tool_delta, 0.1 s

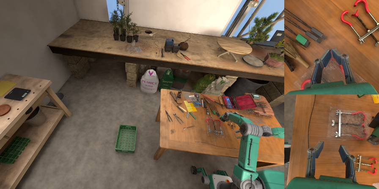R 1022 1122 431, -52 84 16, 29 0 96, 46. L 1002 1207 642, 27 92 29, 73 0 -68, 3. Base. Camera 2086, 5 78 63, 100 -6 0

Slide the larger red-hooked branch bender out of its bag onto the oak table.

R500500500500500500500 L506504464500501500498 B500500500
